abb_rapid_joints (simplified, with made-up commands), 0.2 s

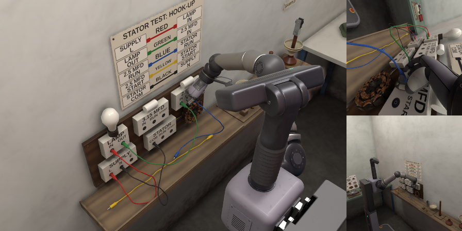R joints 137 32 -4 76 20 -56 -135, 552 -296 214, 34 -8 -94, -1 100 -9, 4, tips 15 27 89, 16 51 89, 5 37 61, -8 34 54. Torso joints 822. Base. Camera -167 515 1181, 52 -50 -70, -70 -71 -1
MoveAbsJ [137.0,32.1,-3.6,76.3,19.8,-56.0,-134.9], v10, fine, tool0;
g_MoveTo 4.5;
Set_thumb [15.0,26.8,88.7];
Set_index [15.6,51.0,89.3];
Set_middle [5.2,36.7,61.1];
Set_ring [-8.2,33.9,54.4];
Set_torso [822.1];
Set_base [0.0,0.0,0.0];

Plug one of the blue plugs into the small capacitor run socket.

MoveAbsJ [143.3,39.1,-2.5,86.3,19.7,-43.5,-144.7], v200, fine, tool0;
g_MoveTo 10.2;
Set_thumb [14.6,23.1,90.8];
Set_index [15.1,55.9,91.7];
Set_middle [5.2,36.4,63.0];
Set_ring [-8.2,34.1,55.8];
